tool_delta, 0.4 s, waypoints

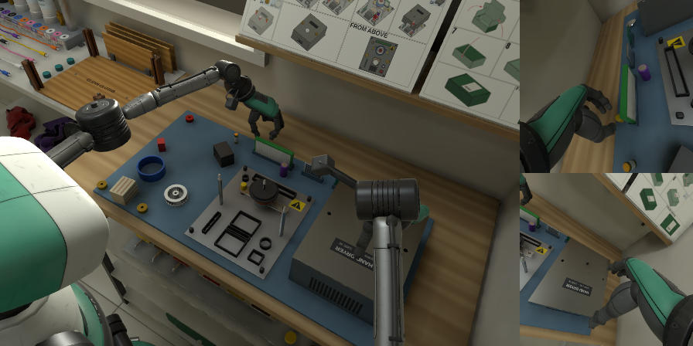R 222 553 368, 1 100 -1, 65 0 76, 96, tips 15 -12 123, 21 106 124, 4 106 125, -13 107 122, -28 104 102. L 42 759 828, 1 100 -1, -100 1 2, 26, tips 15 -27 124, 24 -67 125, 6 -68 125, -10 -40 66, -21 -39 60. Base. Camera 811, 3 75 66, 100 -4 0

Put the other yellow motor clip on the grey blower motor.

R500500500t500500500i500500500r500500500l500500500 L510504520499499500499t500500500i500500500m500500500r500500500l500500500 B500500500
